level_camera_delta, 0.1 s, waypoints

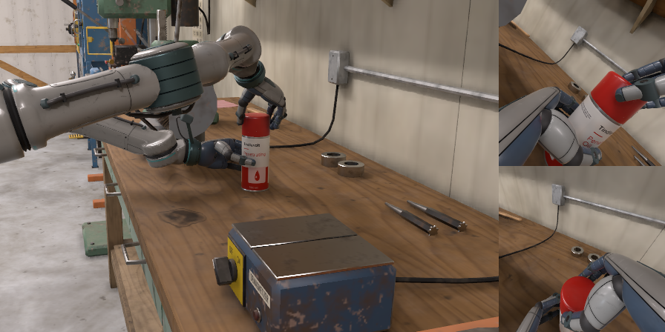R 20 240 1296, -23 89 40, 88 2 47, 58, tips 19 10 123, 22 83 123, 4 83 124, -13 76 120, -27 75 107. L 19 332 1297, 91 21 -37, -37 0 -93, 59, tips 16 -8 123, 21 -82 123, 4 -83 123, -13 -83 120, -28 -78 107. Camera 1285, 0 26 97, 100 -1 0

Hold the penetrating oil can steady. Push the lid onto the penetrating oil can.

R500499499500500499524t499483498i499516497m500517499r501520499l500519495 L499500500500500501524t500517497i500483497m500483499r500483500l501484495
